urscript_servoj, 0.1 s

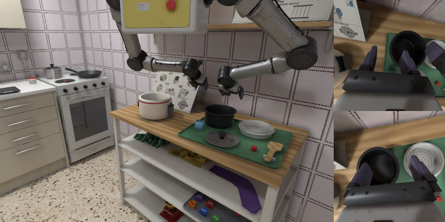R joints 30 50 -89 119 -13 -79 -75, 370 -243 1056, 69 -18 -70, -26 -97 0, 94. L joints 36 15 -92 106 -9 -81 -100, 375 -61 1082, 68 -19 -71, -27 -96 0, 57. Torso joints 671. Base. Camera -799 -370 1372, 85 39 -35, 41 -91 0
servoj([0.5222, 0.8806, -1.5472, 2.0788, -0.2341, -1.3873, -1.3164]) # right
rq_move(0) # right
servoj([0.6255, 0.2535, -1.6090, 1.8584, -0.1546, -1.4217, -1.7368]) # left
rq_move(102) # left
set_torso([0.671])
set_base([0.000, 0.000, 0.0000])

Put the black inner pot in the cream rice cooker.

servoj([0.5220, 0.8813, -1.5474, 2.0792, -0.2343, -1.3864, -1.3162]) # right
servoj([0.6144, 0.2006, -1.6196, 1.6748, -0.1731, -1.2834, -1.7094]) # left
rq_move(133) # left
set_base([0.000, 0.000, -0.0001])
